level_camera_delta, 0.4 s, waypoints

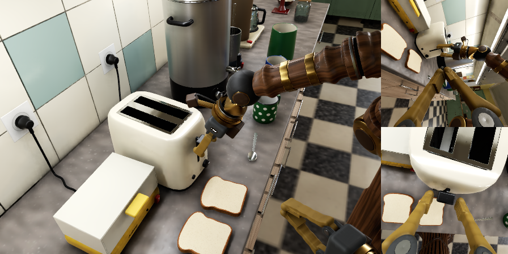R 19 511 539, -36 91 22, 53 0 85, 48. L 161 462 307, -53 11 84, -5 -99 9, 0. Camera 665, -3 65 76, 100 4 0

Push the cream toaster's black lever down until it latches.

R500470500500499500550 L485500525
